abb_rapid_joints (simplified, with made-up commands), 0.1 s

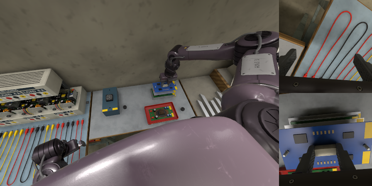R joints 92 60 -123 86 -59 3 -49, 470 -395 115, 0 0 -100, -25 -97 0, 39. L joints -40 11 2 137 12 -92 5, 278 289 132, 10 15 -98, -18 97 13, 110. Torso joints 871. Base. Camera 117 -29 748, 49 -21 -85, -39 -92 0
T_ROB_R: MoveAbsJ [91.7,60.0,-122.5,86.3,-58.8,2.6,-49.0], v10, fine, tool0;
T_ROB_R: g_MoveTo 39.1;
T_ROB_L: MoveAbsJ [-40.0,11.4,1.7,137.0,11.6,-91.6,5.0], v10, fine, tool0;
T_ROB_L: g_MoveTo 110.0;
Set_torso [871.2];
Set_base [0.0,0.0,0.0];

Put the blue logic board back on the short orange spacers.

T_ROB_R: MoveAbsJ [89.7,58.9,-122.6,84.7,-57.0,2.6,-49.2], v100, fine, tool0;
T_ROB_R: g_MoveTo 30.8;
